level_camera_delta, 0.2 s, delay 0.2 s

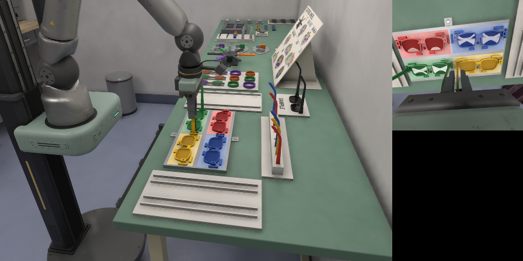R -23 427 815, 1 100 0, -19 0 -98, 14. Camera 522, -1 51 86, 100 3 0

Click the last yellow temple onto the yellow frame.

R508500498500500500501
